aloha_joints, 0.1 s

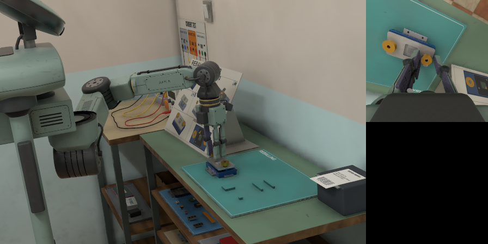R joints -75 102 78 110 -105 -97 121, 655 136 58, 0 0 -100, -37 93 0, 32. Torso joints 574. Camera 111 -1446 638, 26 92 -27, 95 -30 -11
[-1.301, 1.779, 1.367, 1.927, -1.838, -1.684, 2.105, 0.27, 0.574]

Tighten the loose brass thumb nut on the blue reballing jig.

[-1.312, 1.841, 1.404, 1.925, -1.882, -1.629, 1.591, 0.27, 0.573]
